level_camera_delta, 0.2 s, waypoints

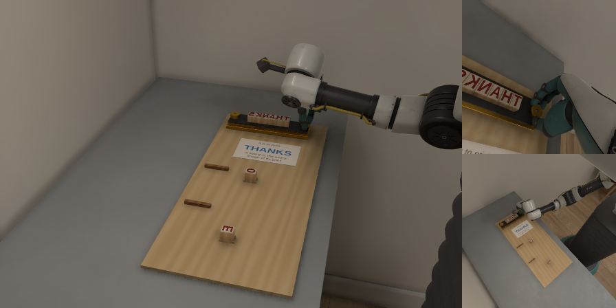R 192 611 1130, 0 100 -1, 39 0 92, 15, tips 8 31 124, 25 60 125, 6 63 125, -10 42 56, -22 41 51. Base. Camera 654, 1 53 85, 100 -1 0

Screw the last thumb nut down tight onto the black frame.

R500499500500513500485t514525491i497489496m500490496r500501499l500500500 B500500500
